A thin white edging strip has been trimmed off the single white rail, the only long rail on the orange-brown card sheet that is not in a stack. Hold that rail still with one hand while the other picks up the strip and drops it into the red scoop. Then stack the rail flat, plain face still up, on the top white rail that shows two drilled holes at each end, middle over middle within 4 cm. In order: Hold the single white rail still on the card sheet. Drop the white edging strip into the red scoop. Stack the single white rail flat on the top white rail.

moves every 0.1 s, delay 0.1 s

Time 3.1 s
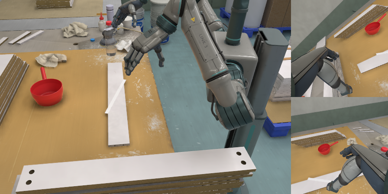C537 R473616541483575436409514540093t515490622i521603619m504605623r487605619l472601598e571603614 L498606427500600500596500528093t515510622i521397619m504395623r487394619l472398598e561619387

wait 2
Li501500500r500508502l500502501
Li502500500m501500500r500536501l501519507
Li502500500m502500500r501558485l504543503
Lr503560464l509560482
Lr504538462l509548467
Lr503516472l507526470
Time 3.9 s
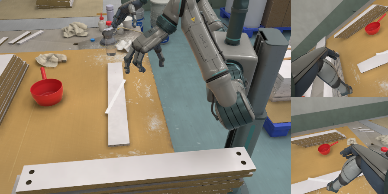C537 R473616541483575436409514540093t515490622i521603619m504605623r487605619l472601598e571603614 L498606427500600500596500528093t515510622i523397619m506395623r490460598l477453595e561619387

Ll503507484
hold
R499502501500501500500 L498502504499502499500r500501498l501500498
R498505503501502500500 L496504509498504498500r500500498
R496512506502504499500 L491509519497509495500
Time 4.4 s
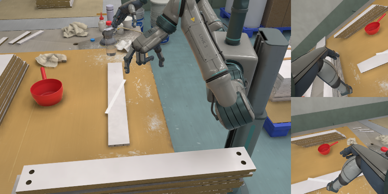C537 R473617542483575436410514541093t515490622i521603619m504605623r487605619l472601598e571603614 L497606428501600499597500526093t515510622i523397619m506395623r491469579l481467571e561618388

R495519508503507499500 L485514531495515492500r500500499
R493524510504509499500 L481519538494519490500
R491526512505510498500 L480522542495522489500
R491527512505511498500 L480523542495524490500
R491527512505511499500 L481524541496525490500e471495518
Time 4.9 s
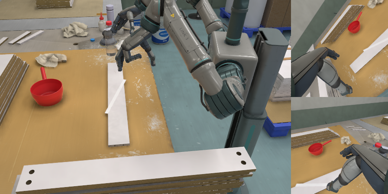C537 R469629548475580445418513555093t515490622i521603619m504605623r487605619l472602598e570602613 L489615447516598486598483494093t515510622i523397619m506395623r491468578l482467571e549611395

R492528512505511499500 L482525539497525491500e471500518
R492528512505511498500 L483527538498525492500e472503518
R492527511505510498500 L484527536499525493500
R491528510505510498500 L485527534501525493500
R492529509505511498500 L486528532502525493500
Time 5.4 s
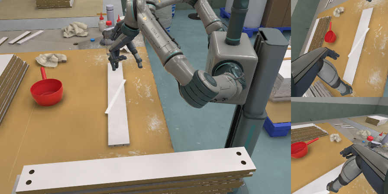C537 R464644555468585459431509572093t515490622i521603619m504605623r487605619l472602598e566600610 L480629467521594472580467451093t515510622i523397619m506395623r491468578l482467571e534612406

R492529509505511499500 L486529531502525494500
R492529508505511499500 L486530531504526495500e477518517
R492529508504511498500 L488530529505526496500e479521516
R492530506505510498500 L489532526506525497500e482522514
R492530505505510499500 L489532525507525497500e483522515
